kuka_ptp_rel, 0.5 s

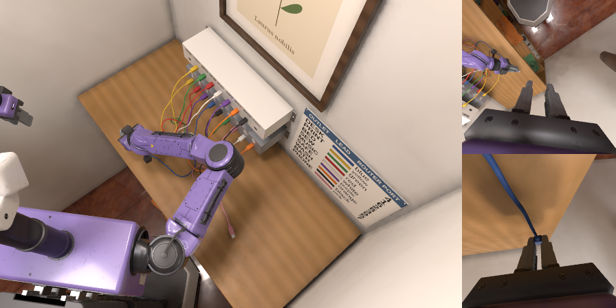R joints 99 28 61 108 41 29 -132, 518 55 61, 42 60 -68, -81 58 0, 14. L joints 140 55 90 113 3 -144 121, 355 200 422, 17 0 -99, 0 100 0, 27. Torso joints 726. Base. Camera -23 -410 1220, 40 4 -91, 13 -99 1

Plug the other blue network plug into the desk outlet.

R: PTP_REL {A1 3.20, A2 -4.20, A3 5.36, A4 2.65, A5 -8.76, A6 23.68, A7 13.46}
R: GRIP(0.0)
L: PTP_REL {A1 0.05, A2 -0.01, A3 -0.02, A4 -0.03, A5 0.05, A6 -0.03, A7 0.02}
